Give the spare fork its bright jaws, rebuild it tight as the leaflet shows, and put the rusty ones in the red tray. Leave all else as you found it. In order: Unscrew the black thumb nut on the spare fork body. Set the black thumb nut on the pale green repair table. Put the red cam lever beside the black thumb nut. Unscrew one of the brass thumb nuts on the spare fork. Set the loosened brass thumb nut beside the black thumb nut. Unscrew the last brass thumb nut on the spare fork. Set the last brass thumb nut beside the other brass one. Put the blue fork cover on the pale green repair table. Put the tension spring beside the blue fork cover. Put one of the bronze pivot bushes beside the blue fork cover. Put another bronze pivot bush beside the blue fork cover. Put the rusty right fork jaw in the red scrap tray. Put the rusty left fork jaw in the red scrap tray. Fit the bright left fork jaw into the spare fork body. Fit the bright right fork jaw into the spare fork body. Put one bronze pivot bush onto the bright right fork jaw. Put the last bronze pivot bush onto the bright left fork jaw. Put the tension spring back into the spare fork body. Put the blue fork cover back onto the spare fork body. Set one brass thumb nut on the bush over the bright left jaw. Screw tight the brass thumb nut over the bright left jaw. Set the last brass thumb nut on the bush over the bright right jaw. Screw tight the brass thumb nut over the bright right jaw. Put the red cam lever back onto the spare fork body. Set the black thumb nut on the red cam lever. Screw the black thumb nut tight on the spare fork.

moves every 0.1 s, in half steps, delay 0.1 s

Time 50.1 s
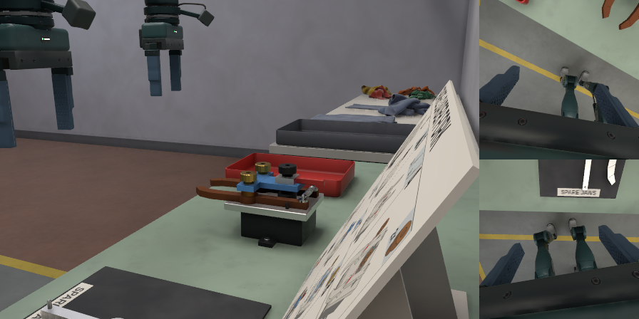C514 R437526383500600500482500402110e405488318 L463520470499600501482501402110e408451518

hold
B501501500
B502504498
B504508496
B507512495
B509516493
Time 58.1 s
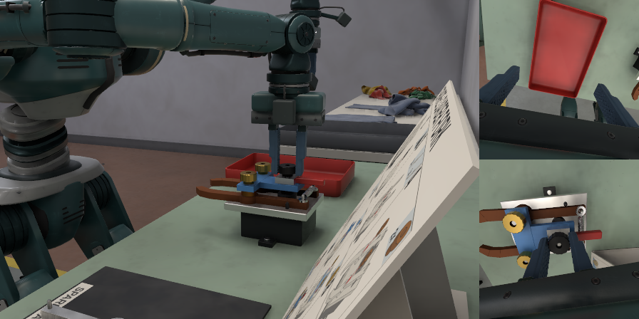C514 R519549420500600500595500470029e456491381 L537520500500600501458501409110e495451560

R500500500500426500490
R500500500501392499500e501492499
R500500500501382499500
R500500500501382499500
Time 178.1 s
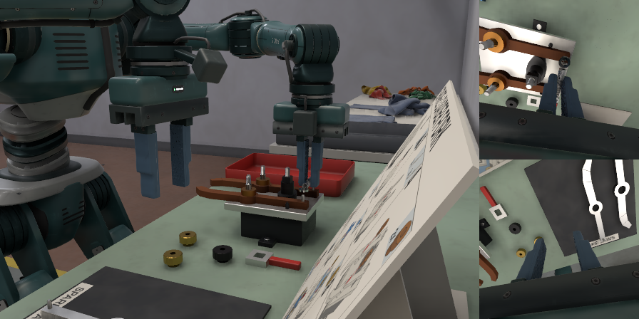C514 R477540370499600500445499417041e407487346 L527553418500600500590500457008e506492490

L501448504500504500500
L506450524500526500500
L511460547500550500500
L517476574500574500500
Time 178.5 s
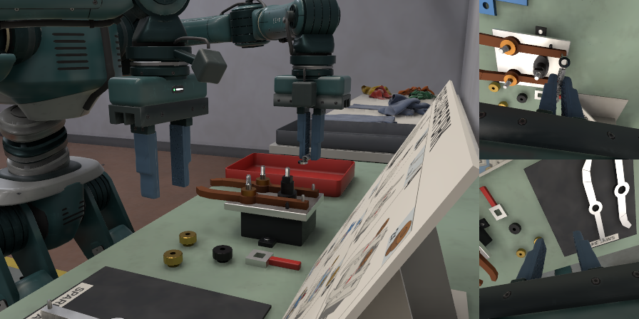C514 R477540370500600500445500417041e407487346 L528542421500600500584500445008e507487492

L520498593500590500500
L520532590500596500500
L518566576500598500500
L512592551500600500500
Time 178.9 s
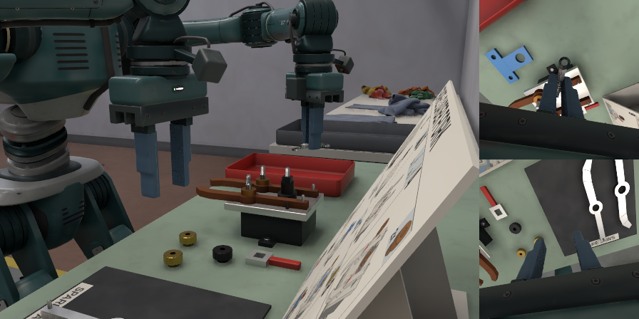C514 R477539370500600500445499417041e407487346 L532545440500600499531499405008e513487511

L507600529501596499500
L504592513501582499500
L501578504500562500500
L499564501500536500500
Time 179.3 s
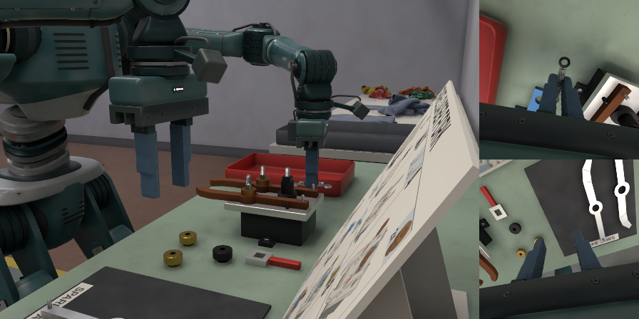C514 R477540370500600500445499417041e407487346 L533565446500600500467500406008e514497517

L500552500
L500536500
L500524500
hold
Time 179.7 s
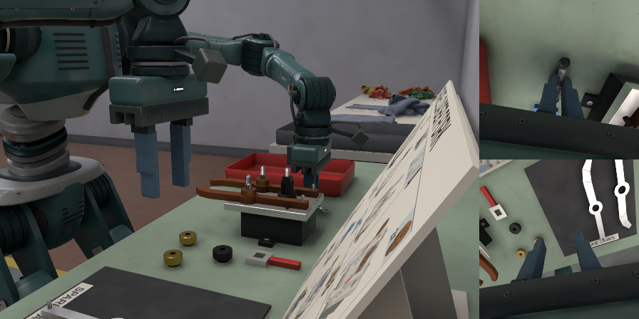C514 R477540370499600500445499417041e407487346 L533575446500600501457500410008e513502516

L500504500
hold
hold
L500502500500500500528
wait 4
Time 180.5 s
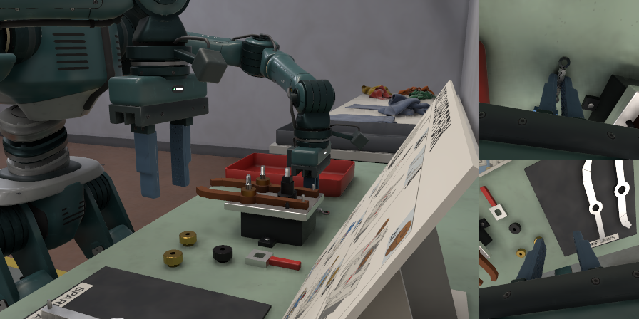C514 R477540370500600500445499417041e407487346 L533576446500600500457501410008e513503516

hold
hold
hold
hold
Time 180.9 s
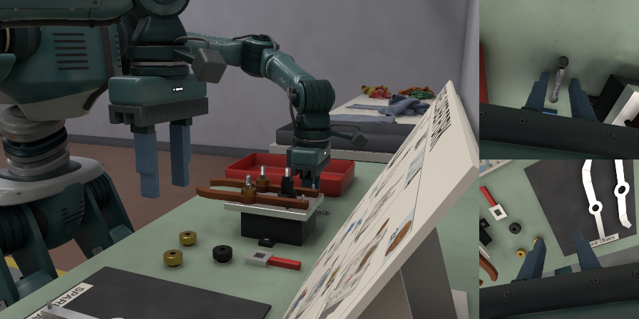C514 R477540370500600500445499417041e407487346 L533576445500600500457501410035e513503516

hold
L501488501
L501462501e504474504
L499434499
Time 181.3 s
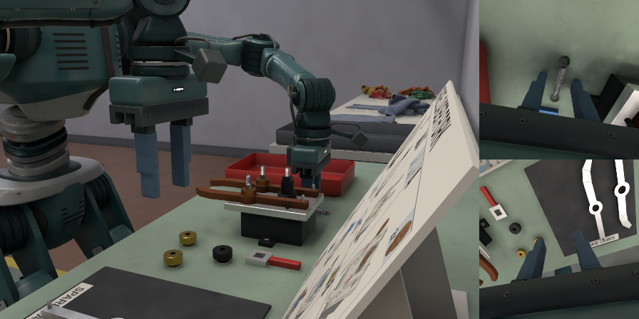C514 R477540370499600500445499417041e407487346 L533574446500600501457501410036e513503516

L497418497
L489406491
L475394479
L455400463
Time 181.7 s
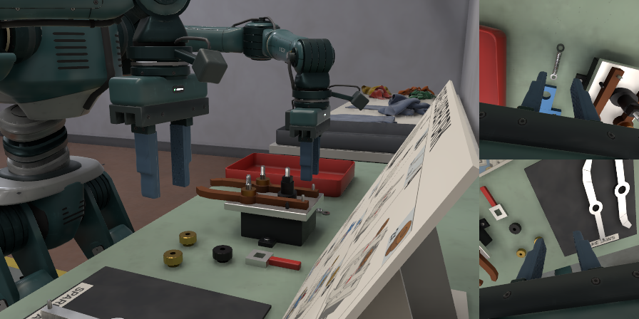C514 R477540370499600500445499417041e407487346 L532556444500600500457500410036e514493517

L432422443
L417454430
L408484424
L412510428
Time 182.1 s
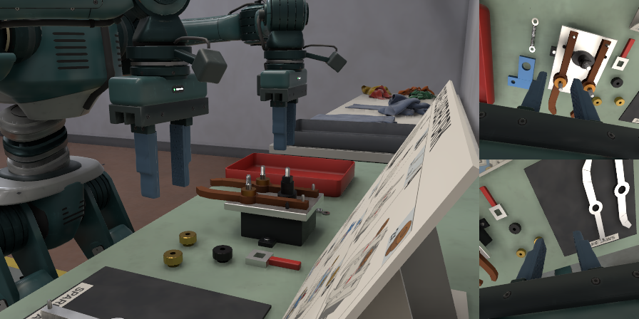C514 R477540370499600500445499417041e407487346 L516541431500600500457501410036e513485508

L429528440
L455542463
L481548485
L497548497
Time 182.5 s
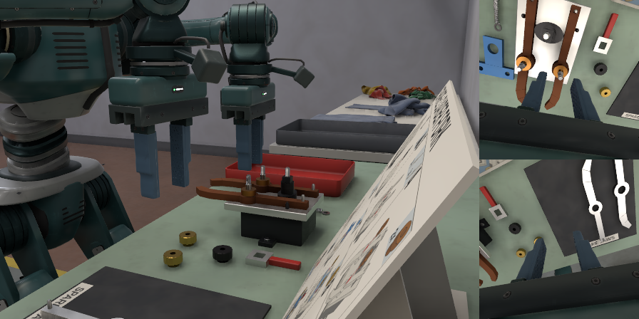C514 R477540370499600500445499417041e407487346 L503548420500600501457501410036e508488495

L500542500
L500534500
L500526500
L501516501
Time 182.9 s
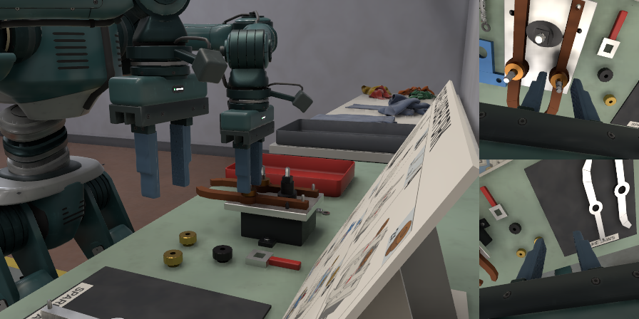C514 R477540370500600500445499417041e407487346 L503556420500600500457501410036e508493495

L500508500
hold
hold
hold
L500498500500500500480
